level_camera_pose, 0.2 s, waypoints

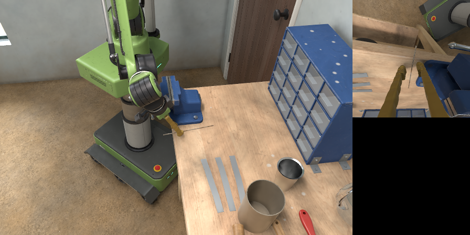R -5 809 687, 36 91 20, -51 1 86, 28. Camera 844, -1 74 68, 100 1 0
R499702422536591520449501586028

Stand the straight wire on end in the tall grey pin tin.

R491704421545588515468501595028
